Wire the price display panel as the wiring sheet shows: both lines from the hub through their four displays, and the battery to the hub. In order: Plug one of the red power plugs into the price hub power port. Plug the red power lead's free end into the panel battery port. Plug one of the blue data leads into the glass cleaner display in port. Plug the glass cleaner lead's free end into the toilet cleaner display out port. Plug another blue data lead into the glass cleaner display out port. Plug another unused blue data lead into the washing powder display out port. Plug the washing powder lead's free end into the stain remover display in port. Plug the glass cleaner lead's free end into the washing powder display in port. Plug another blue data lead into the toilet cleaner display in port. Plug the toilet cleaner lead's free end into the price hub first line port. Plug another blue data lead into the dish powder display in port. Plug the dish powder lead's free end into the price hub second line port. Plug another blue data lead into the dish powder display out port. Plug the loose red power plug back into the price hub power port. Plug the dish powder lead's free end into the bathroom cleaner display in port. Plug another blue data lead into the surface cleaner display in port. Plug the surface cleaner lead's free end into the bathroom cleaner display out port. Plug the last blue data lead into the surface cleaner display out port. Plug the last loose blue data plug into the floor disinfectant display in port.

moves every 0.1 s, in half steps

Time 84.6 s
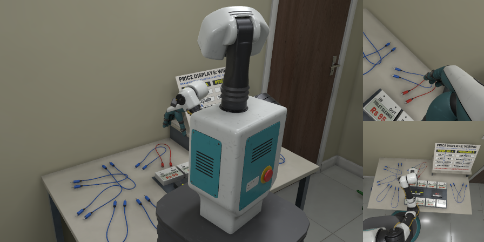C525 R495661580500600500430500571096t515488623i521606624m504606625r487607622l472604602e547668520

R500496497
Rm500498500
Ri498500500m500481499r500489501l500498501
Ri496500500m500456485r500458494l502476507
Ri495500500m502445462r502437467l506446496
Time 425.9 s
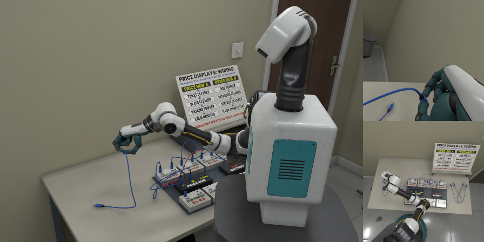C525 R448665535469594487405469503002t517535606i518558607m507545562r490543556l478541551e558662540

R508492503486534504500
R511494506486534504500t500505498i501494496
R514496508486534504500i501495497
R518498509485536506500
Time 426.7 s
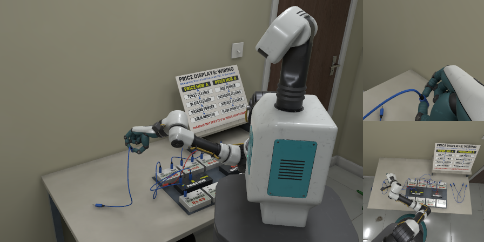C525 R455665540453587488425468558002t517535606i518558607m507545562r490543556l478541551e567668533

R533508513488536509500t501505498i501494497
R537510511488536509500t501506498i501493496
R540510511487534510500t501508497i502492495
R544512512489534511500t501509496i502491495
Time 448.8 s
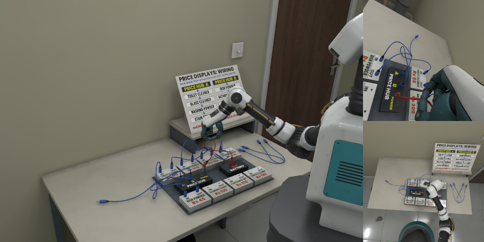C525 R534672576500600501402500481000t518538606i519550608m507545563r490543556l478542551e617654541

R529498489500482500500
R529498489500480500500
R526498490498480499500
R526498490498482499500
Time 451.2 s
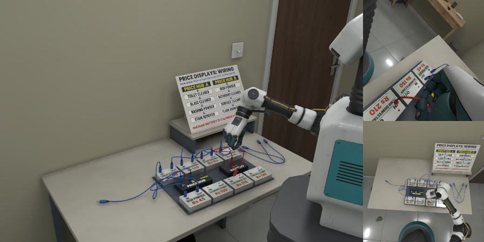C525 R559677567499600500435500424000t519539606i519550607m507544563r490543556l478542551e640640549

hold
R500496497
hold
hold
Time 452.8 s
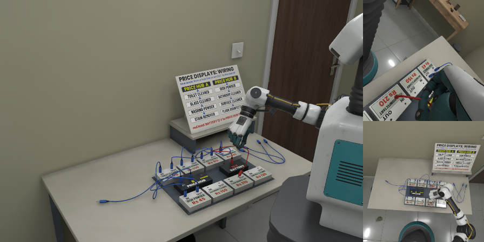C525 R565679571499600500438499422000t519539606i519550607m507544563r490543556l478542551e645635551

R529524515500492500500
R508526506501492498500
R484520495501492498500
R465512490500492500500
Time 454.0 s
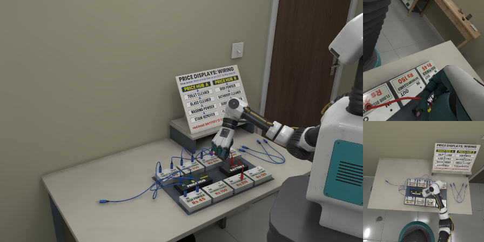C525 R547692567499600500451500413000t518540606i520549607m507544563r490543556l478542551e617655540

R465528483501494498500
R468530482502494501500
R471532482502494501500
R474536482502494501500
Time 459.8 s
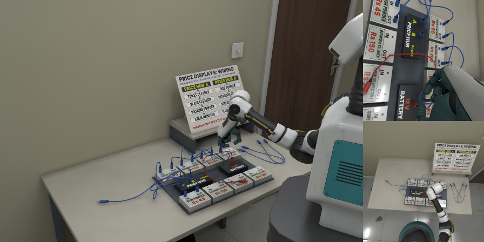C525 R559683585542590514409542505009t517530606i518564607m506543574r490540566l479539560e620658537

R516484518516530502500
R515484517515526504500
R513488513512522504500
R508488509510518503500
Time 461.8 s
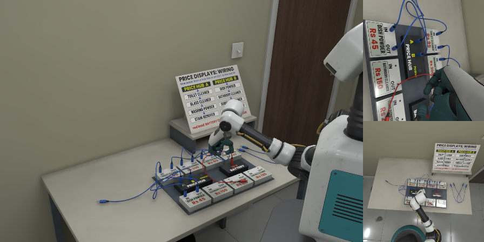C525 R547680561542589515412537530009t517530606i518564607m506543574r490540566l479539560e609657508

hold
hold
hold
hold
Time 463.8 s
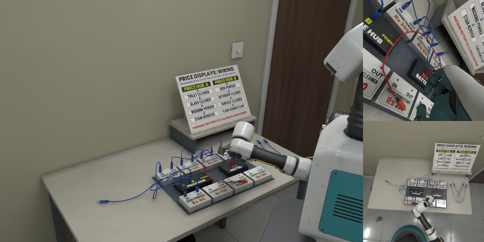C525 R565694562538593505461511591009t517530606i518564607m506543574r490540566l479539560e625662499

R524528501517528508500
R520534500513520506500
R513536503509512505500
R507526501
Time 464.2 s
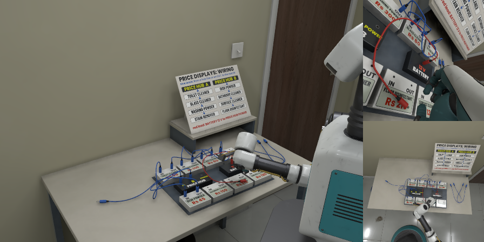C525 R569701563534594508475501597009t517530606i518564607m506543574r490540566l479539560e627665495

R501508498502502501500
hold
hold
hold
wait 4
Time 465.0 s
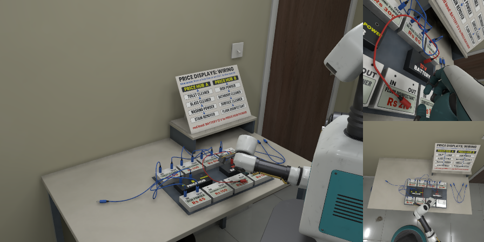C525 R569702563534594508476500597009t517530606i518564607m506543574r490540566l479539560e628665494

R497502500503500492500
R496508502505500484500
R494512501506502477500
R494514501505502474500
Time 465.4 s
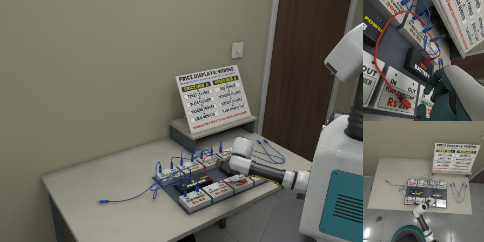C525 R569704564542590510477500597009t517530606i518564607m506543574r490540566l479539560e621669491

R494516501507500472500
R497520500507500475500
R498522499506500477500
R498522499506500479500
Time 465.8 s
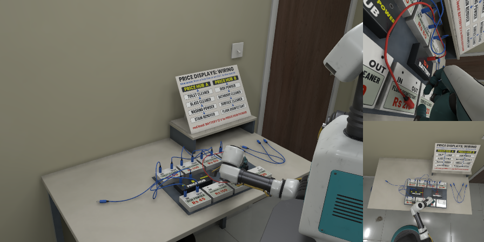C525 R569708565558580513477500597009t517530606i518564607m506543574r490540566l479539560e610673486

R498524499506500487500
R498528499
R500524500
R500516500500500500500
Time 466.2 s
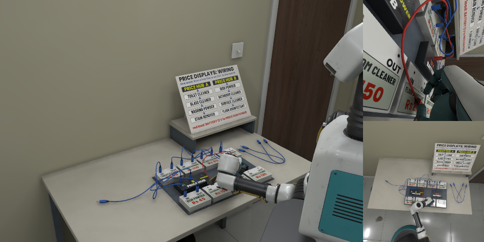C525 R569713565563576515478500597009t517530606i518564607m506543574r490540566l479539560e606674483

R500510500
R497506500
hold
hold
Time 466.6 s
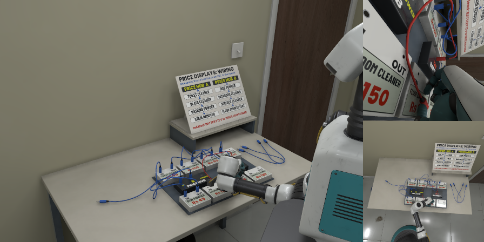C525 R569715565563576515478499597009t517530606i518564607m506543574r490540566l479539560e606674483

R501500498t501500500
Rt501505500i501496500
hold
Ri501496500
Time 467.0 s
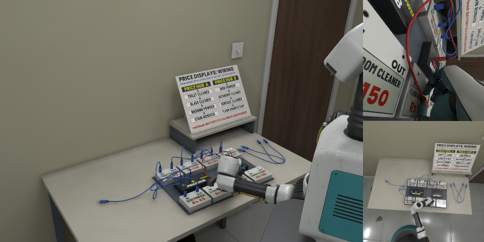C525 R569715565563576515478499597005t517533606i518562607m506543574r490540566l479539560e606674483

Ri500496500
Ri500496501
Rt500497500i500496501
Rt501501499i501498499r500500499l500500499
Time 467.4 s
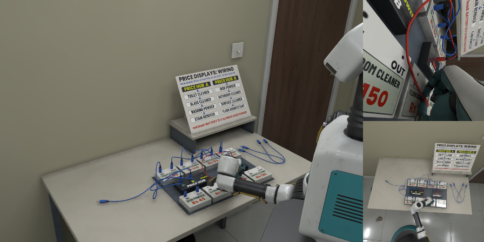C525 R569715566563576515478499597002t517534606i518559608m506543574r490540566l479539560e606674483

Rt501507496i501494496m500500497r500500497l500500497
Rt502511494i502492494
Rm500500497r500500497l501500497
R501496496t501511495i502490495m500500497r500500497l501501498
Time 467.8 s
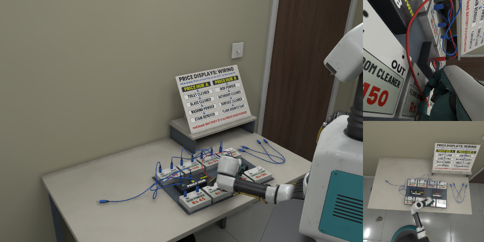C525 R569715565563576515478499597001t518535605i519558607m506543571r490540563l479540556e606674483

R501490496m500500497l501501498
R501478498t501509496i501491496m500500497r500500497l500500498
R500464500t500505498i500494498m500500497l500500498
R498452499t500504498i500496498m500500497r500501497l500500498
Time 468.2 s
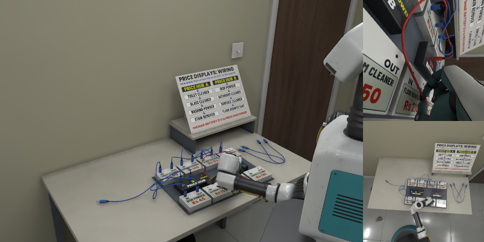C525 R569712565563576515478500597001t518535606i519558608m506543567r490540560l479540554e607673484

R500442497m500500497l500501498
R500450497r500501498l500501498
R500472497m500501498r500501498
hold
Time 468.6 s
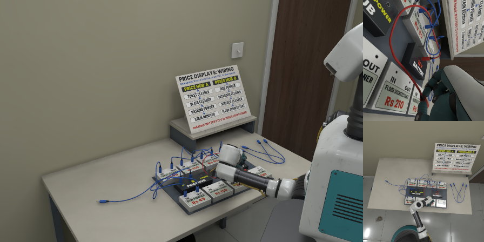C525 R569703565563576515477500597001t518535606i518558608m506544564r490541557l478541552e608672486

hold
Ri501495497m500501499r499502499
hold
R498492499502500501500
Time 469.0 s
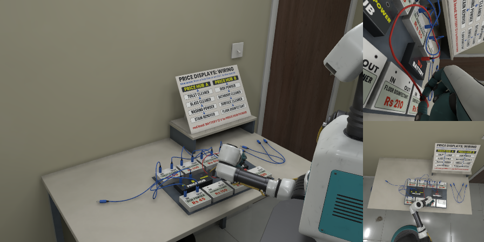C525 R569703565563576515478500597002t518535606i519558608m506545562r490543556l478541551e608672486

R495476503506502505500
R489460507513504510500
R480456512520506516500
R473462515527506521500
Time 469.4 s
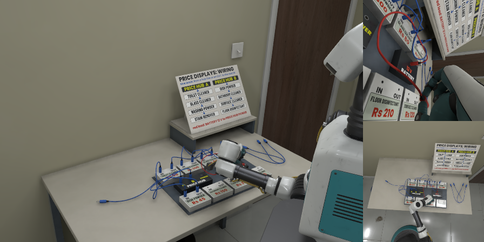C525 R566696568557580521481487597002t517535606i519558608m506545562r490543556l478541551e607672487

R470468515529506525500
R469470514529506525500
R469472514527506527500
R467476512527504527500
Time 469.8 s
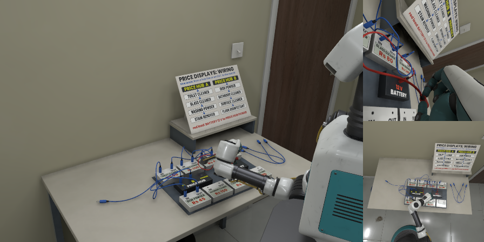C525 R560692571544583534489468594002t517535606i519558608m506545562r490543556l478541551e606672486

R466478514527502527500
R463478512526500528500
R463478509525498530500
R462480506522496530500
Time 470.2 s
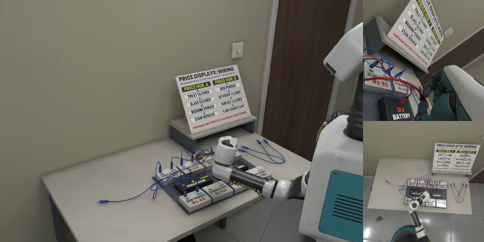C525 R552687575528583549498449586002t517535606i519558608m506545562r490543556l478541551e604673485

R461482505521494532500
R456484504520494533500
R456488501517492534500
R454490500514490534500
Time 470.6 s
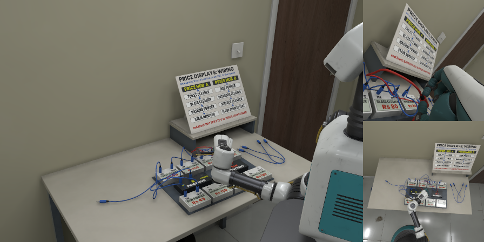C525 R541684576503578562509438578002t517535606i519558608m506545562r490543556l478541551e603674483

R456496498511488534500
R457500497506488535500
R460508496500488536500t500504499
R464514497494488536500
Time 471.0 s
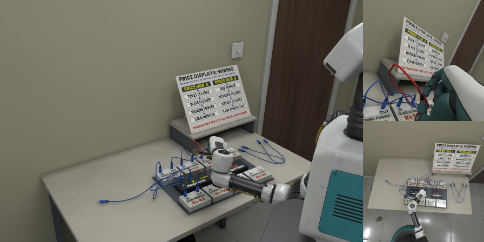C525 R531686576479574563518439577002t517535606i519558607m506545562r490543556l478541551e603674482

R471520498490488535500
R478522498486488534500t500505498i501494497
R484526500482490532500
R489528501479492530500
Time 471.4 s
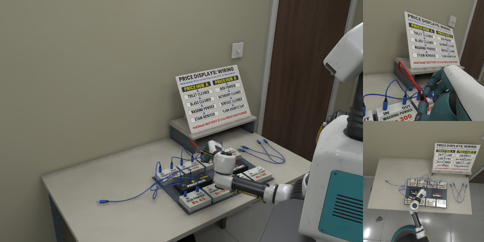C525 R526690576459573555525451584002t517535606i519558608m506545562r490543556l478541551e605674483

R493530502475494529500
R496528502475494529500
R499526502475496529500
R502524501475498526500
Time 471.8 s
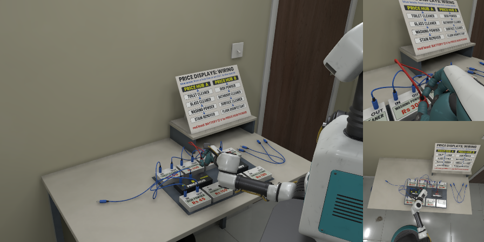C525 R524698577440570538530476592002t517535606i518558608m506545562r490543556l478541551e608673485

R502522501476498524500
R502518501477498523500
R503512500482500519500
R501506498487500513500
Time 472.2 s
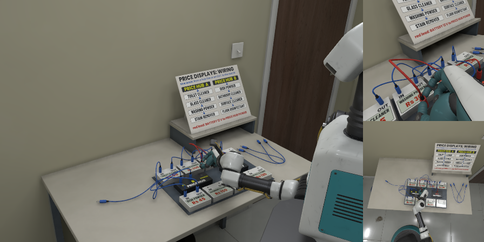C525 R524702577430566528531493595002t517535606i518558608m506545562r490543556l478541551e610672487

R501502498
R500498497499500502500
hold
hold
R501504498496498502500
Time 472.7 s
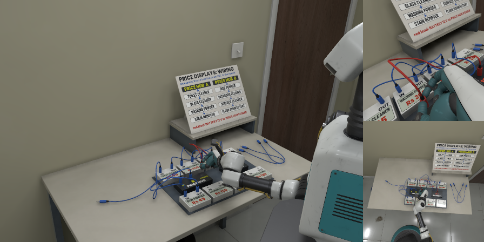C525 R524702576428564526531496595002t517535606i518558608m506545562r490543556l478541551e611672487

R502512497492498504500
R502520497493498502500
R501522496
R500518497
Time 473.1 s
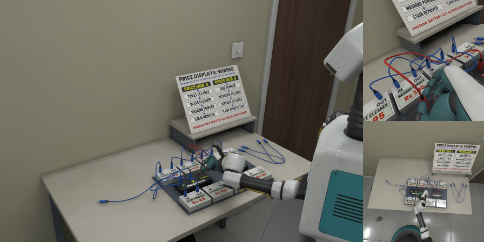C525 R524706576427564523530501595002t517535606i518558608m506545562r490543556l478541551e611672487

R500514497
R500510497
R500508497
R498504499
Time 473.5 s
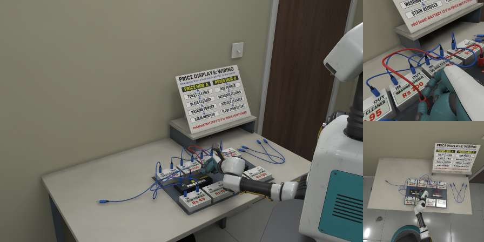C525 R524709576427564523530501595002t517535606i518558608m506545562r490543556l478541551e610672486

R498504499
hold
hold
Rt501506498i501493496
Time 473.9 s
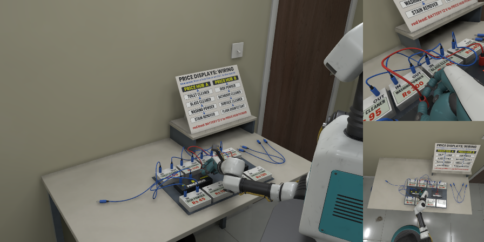C525 R524710576427564523530500595002t517535606i519558608m506545562r490543556l478541551e609672486

Rt501507497i502492495
Rt501508497i502491495
Rt502515493i503486491m500499501r500500501
Rt503521488i504481486
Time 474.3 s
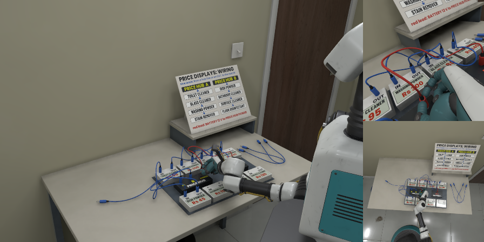C525 R524710576427564523530500595002t518535606i519557607m506545562r490543556l478541551e610672486

R500500497t503524485i505479484m500500501
R500504497t504526482i506477482
R500506497m500501500r500500499
Rt503526482m500500499
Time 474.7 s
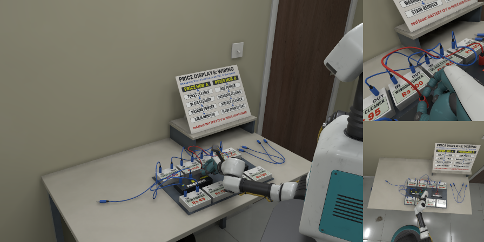C525 R524711576427564523530500595002t518535607i518558607m506545563r490543556l478541551e609672486

R500504497
hold
hold
R501502498495502483500
